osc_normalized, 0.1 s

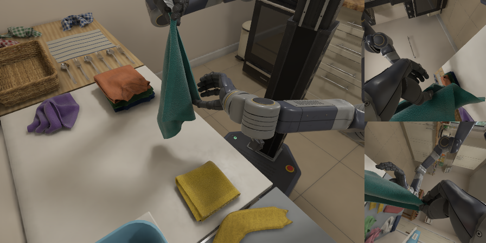R 524 -143 1212, 53 66 -53, -80 60 -5, 0, tips 18 42 124, 22 54 127, 4 45 125, -13 47 121, -28 49 110. L 478 -92 987, 17 -88 -44, 98 19 -1, 30, tips 15 -25 124, 21 -69 125, 4 -70 125, -13 -70 122, -27 -72 109. Base. Camera 905 205 1415, -53 -46 -71, -65 76 0

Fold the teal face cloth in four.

[0.000, 0.000, 0.000, 0.000, 0.000, 0.000, 1.00, 0.000, 0.000, 0.000, 0.000, 0.000, 0.000, 0.000, 0.000, 0.000, 0.000, 0.000, 0.000, 0.000, 0.000, 0.000, 0.000, 0.000, 0.000, 0.000, 0.000, 0.000, 0.37, 0.000, 0.000, 0.000, 0.000, 0.000, 0.000, 0.000, 0.000, 0.000, 0.000, 0.000, 0.000, 0.000, 0.000, 0.000, 0.000, 0.000, 0.000]
